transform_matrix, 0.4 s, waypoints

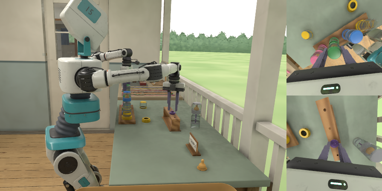R 580 -143 111, 0 0 -100, 74 -67 0, 34. L 403 218 182, 0 0 -100, -66 -75 0, 57. Base. Camera -150 -1328 493, 40 89 -21, 92 -40 2
right matrix: 0.672 0.741 -0.002 0.580 0.741 -0.672 -0.001 -0.143 -0.002 -0.001 -1.000 0.111; gripper: 0.034
left matrix: 0.748 -0.664 -0.002 0.403 -0.664 -0.748 0.001 0.218 -0.002 0.001 -1.000 0.182; gripper: 0.057
base: 0.000 0.000 0.000

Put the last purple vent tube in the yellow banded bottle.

right matrix: 0.672 0.740 0.000 0.580 0.740 -0.672 0.001 -0.143 0.001 0.000 -1.000 0.101
left matrix: 0.748 -0.663 0.000 0.403 -0.663 -0.748 -0.002 0.218 0.001 0.001 -1.000 0.148; gripper: 0.047
